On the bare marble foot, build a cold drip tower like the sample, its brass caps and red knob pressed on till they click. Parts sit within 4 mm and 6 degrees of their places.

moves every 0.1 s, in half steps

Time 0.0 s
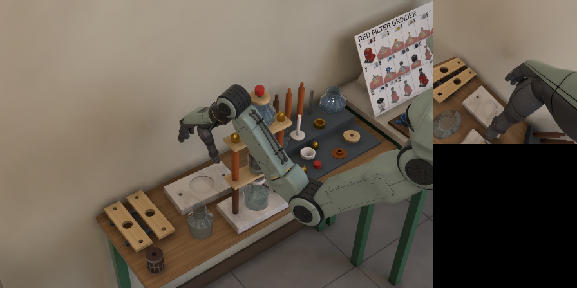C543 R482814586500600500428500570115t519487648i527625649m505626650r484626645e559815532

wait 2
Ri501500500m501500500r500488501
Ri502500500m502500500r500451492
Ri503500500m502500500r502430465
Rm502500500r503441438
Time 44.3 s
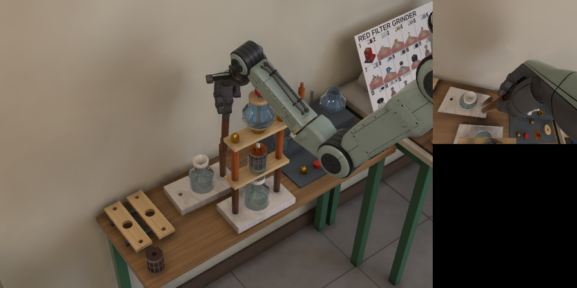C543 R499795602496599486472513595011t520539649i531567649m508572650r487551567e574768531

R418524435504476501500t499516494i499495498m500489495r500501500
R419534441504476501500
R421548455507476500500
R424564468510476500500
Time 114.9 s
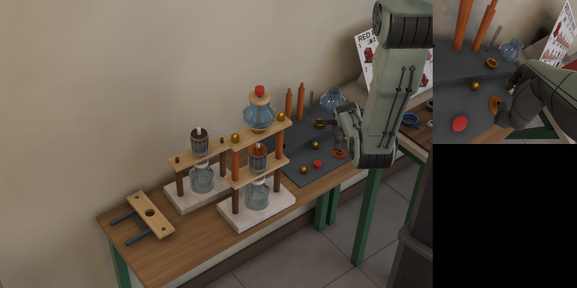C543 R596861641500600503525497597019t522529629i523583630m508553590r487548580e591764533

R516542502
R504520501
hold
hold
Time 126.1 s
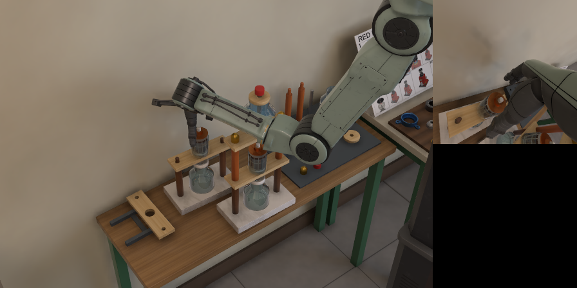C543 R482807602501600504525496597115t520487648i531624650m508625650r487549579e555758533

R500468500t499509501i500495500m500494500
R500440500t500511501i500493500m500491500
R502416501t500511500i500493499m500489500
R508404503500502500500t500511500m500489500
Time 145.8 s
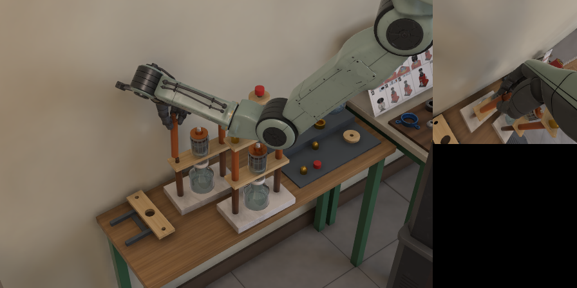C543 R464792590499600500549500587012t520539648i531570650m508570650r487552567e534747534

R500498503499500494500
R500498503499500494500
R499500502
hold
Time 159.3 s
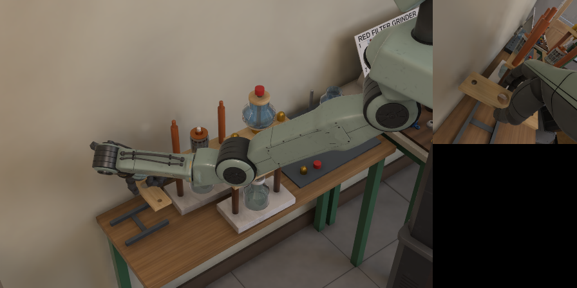C543 R442838571491599513581500559050t520521648i531590650m508590650r487552567e509771529

R500460500e500460500
R500462500e500460500
R502462501e500460500
R502458501e500460500
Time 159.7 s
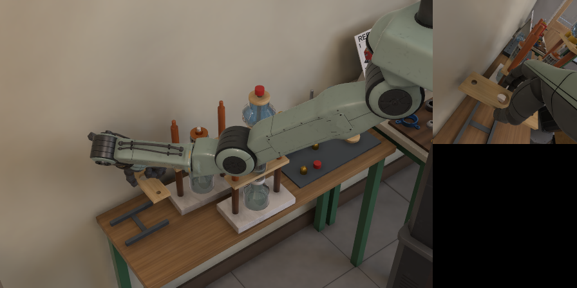C543 R442828571491599513581500559050t520521648i531590650m508590650r487552567e509762529

R500458500e500460500
R500462500e500460500
R500460500e500460500
R500460500e500460500
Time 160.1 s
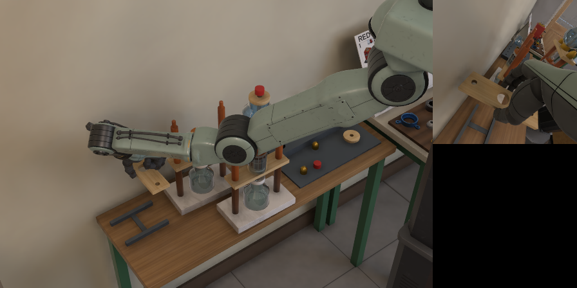C543 R442820571491599513581500559050t520521648i531590650m508590650r487552567e509754529

R500460500e500462500
R501462498e500462500
R500462500e500460500
R500462500e500460500
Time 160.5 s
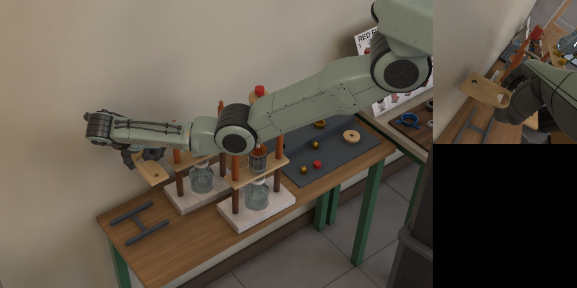C543 R442811571491599513581500559050t520521648i531590650m508590650r487552567e509745529

R502458501t500526495m500486497e500462500
R502458501e500462500
R500460500e500460500
R500460500e500460500
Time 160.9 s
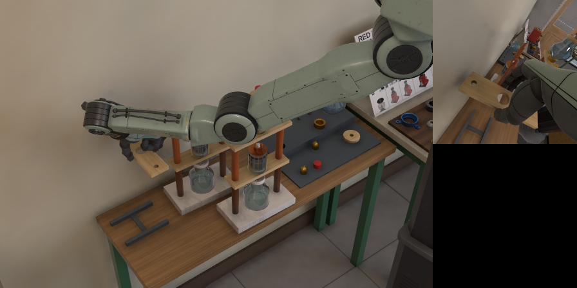C543 R442802571491599513581500559050t518521649i531590650m508590650r487552567e509736529

R500460500e500460500
R500462500e500460500
R500466500e500460500
R501472498e500460500
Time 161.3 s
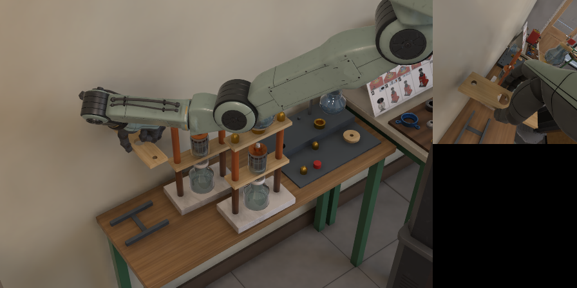C543 R442794571491599513581500559050t518521649i531590650m508590650r487552567e509727529

R501480498t503527494e500468500
R500488500e500484500
hold
hold
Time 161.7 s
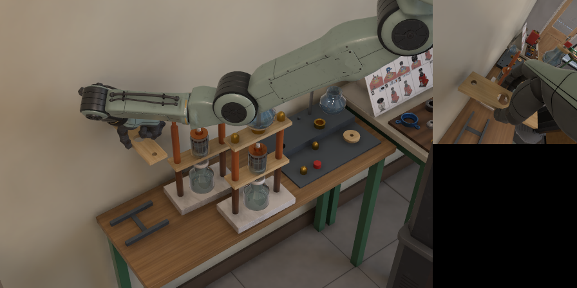C543 R442791571491599513581500559050t519521649i531590650m508590650r487552567e509723529

hold
hold
R503484502500488500500
R506470505500476500500
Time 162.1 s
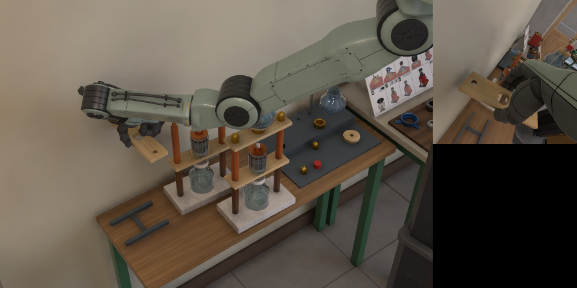C543 R442789572490599512577500564050t519521649i531590650m508590650r487552567e510725528

R512470507500470500500
R517474511500468500500
R521482516500466500500
R522490517500464500500
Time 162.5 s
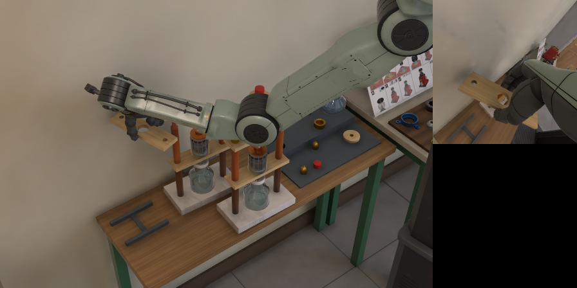C543 R446784574487599509558500581050t519521649i531590650m508590650r487552567e521737527

R524494518500464500500
R522496517502464501500
R521498516502462501500
R521498516500464500500
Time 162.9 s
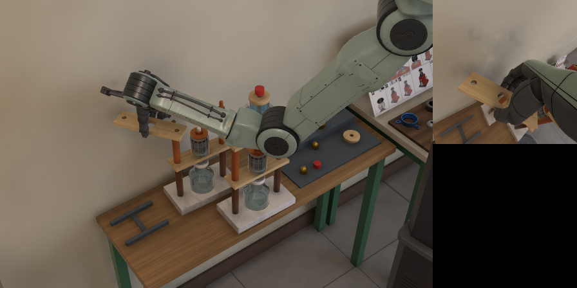C543 R451783578485599505532500595050t519521649i531590650m508590650r487552567e534747527

R519496517500464500500t504527495
R519498517502464501500
R521498516502464501500
R521498516500464500500
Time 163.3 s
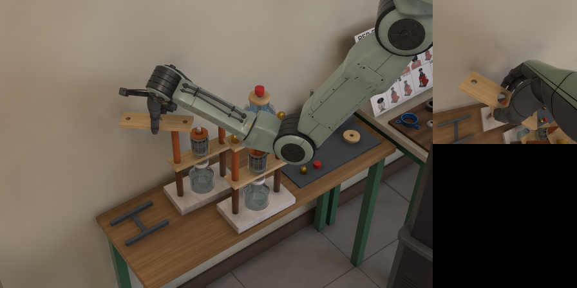C543 R455783581484599501504500600050t520521649i531590650m508590650r487552567e544754528

R522498517500464500500
R522496517500464500500
R522496517500464500500
R521496519500464500500t501527494
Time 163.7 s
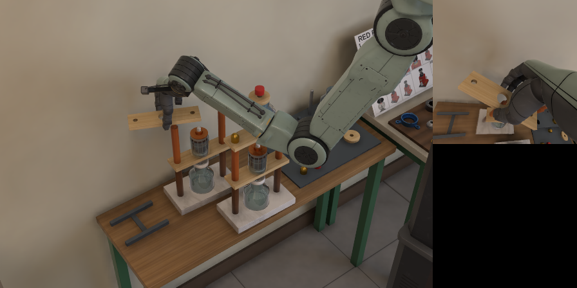C543 R460782585485599496476500597050t520521649i531590650m508590650r487552567e553758530

R523498520502464501500
R524496521500464503500
R530496523499468502500
R538494529500474500500
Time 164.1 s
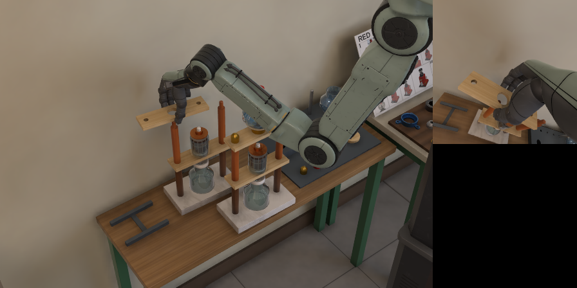C543 R466781590486599492452500588050t520521649i531590650m508590650r487552567e561760532

R551496539500482500500
R568494552500492500500
R570502550
R549522535
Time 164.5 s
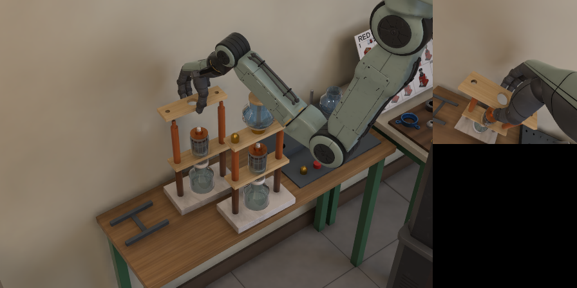C543 R480782600486599492447500585050t520521649i531590650m508590650r487552567e568762533

R525530519
hold
hold
hold
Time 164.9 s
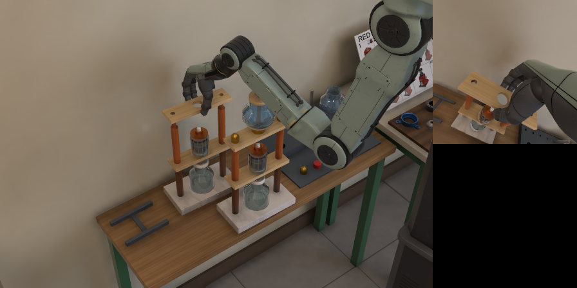C543 R481785601487599492447500585050t520521649i531590650m508590650r487552567e571762533

hold
R502500501
R500502503503498500500
R500506503
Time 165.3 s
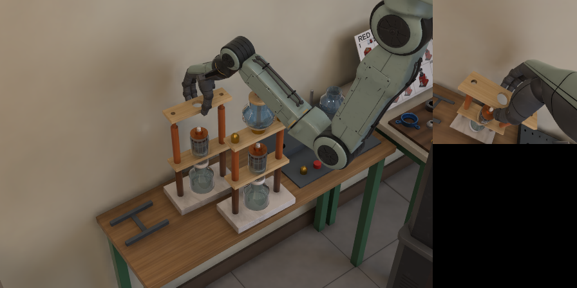C543 R481785602487599493446499584050t520521649i531590650m508590650r487552567e571762533

R500508500
R500510500
R500512500
R500512500
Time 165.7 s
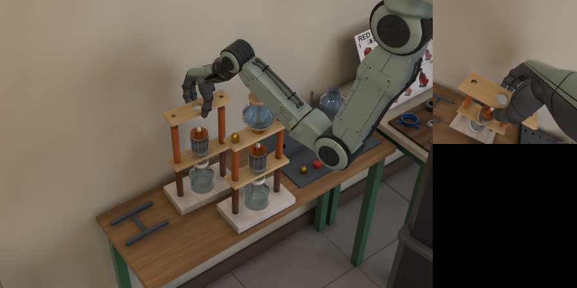C543 R481788602487599493446499584050t520521649i531590650m508590650r487552567e571763532

R500510500
R500510500
R501510498
R503510500
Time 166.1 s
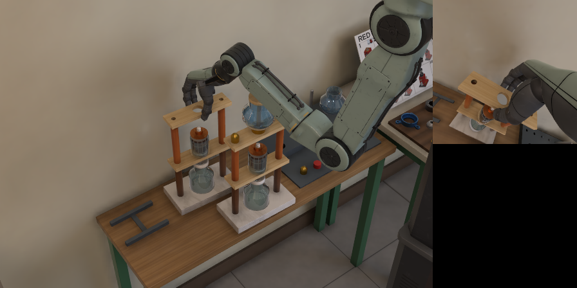C543 R482790602487599493446499584050t520521649i531590650m508590650r487552567e572763532

R500510500
R500510500
R500510500
R500510500
